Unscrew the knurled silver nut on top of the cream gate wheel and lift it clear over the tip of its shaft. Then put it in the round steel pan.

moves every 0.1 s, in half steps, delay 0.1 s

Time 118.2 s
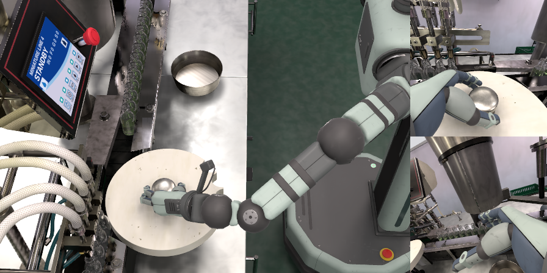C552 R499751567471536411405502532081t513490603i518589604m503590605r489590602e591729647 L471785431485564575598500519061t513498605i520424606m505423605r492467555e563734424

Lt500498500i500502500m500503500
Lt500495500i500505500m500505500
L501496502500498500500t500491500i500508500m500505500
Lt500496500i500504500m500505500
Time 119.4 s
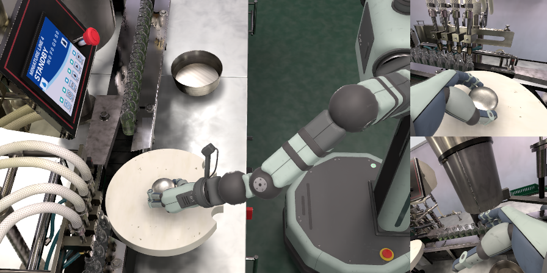C552 R499751567471536411405502532081t513490603i518589604m503590605r489590602e591729647 L471786431453564561579499562046t512491605i520431605m505432605r492466553e568715432

L506498508496414498500t501477496i498514499m500510498r500500498
L506498508496416498500t500481497i498512499m500507499r500500498
L505498509496416501500t500484498i498510499m500505499r500500498
L502496509496414501500t500487498i498509499m501505499r500499498
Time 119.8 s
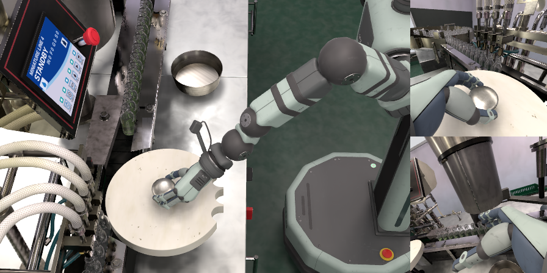C552 R499752567471536411405503532081t513490603i518589604m503590605r489590602e591729647 L471786431427565521527499596046t513490605i521430605m505433605r492466550e562706453

L501496507498412501500t499488499m501504499r500499498
L499496506497416503500
L499496506497426503500t500485498i499510499m501505498r500499499
L499496506498440501500t500482498m501506498r500499499
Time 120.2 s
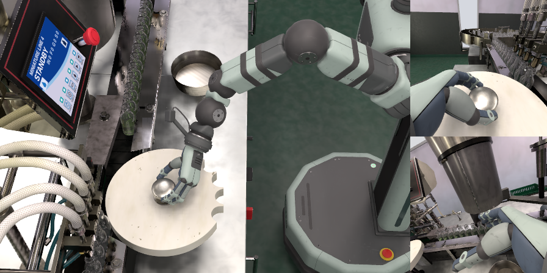C552 R499752567471536411405503532081t513490603i518589604m503590605r489590602e591729647 L471785431428565473465500594047t513492604i520431605m504433606r492465548e548716475

L501496504500456500500t501480497i499511499m501507498
L503496503500478500500i499512499m501508498r500499499
L504496502497494500500t501480497i499513499m501509498
hold
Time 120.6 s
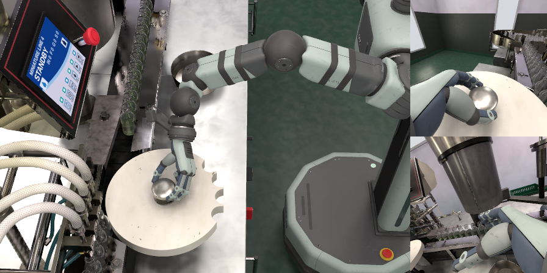C552 R499752567471536411405503532081t513490603i518589604m503590605r489590602e591729647 L471786432441565452437499577046t513490604i520430605m504432605r492464547e541731484

L503496500499500498500t500482498
hold
hold
Lt500488499i499509500m501506499
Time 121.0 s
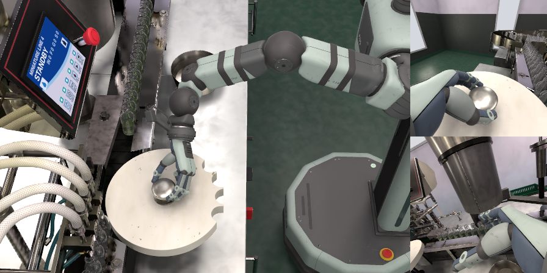C552 R499751567471536411405502532081t513490603i518589604m503590605r489590602e591729647 L471786432441564451436499577046t513490604i520430605m504432605r492464547e541732484

Lt500496500i500503500m500502500
L504496499499506498500t500501500i500499500m500499500
L506496498499514498500
L506496495500532500500t500501500
L507498492500552500500t500501500i500499500m501499500
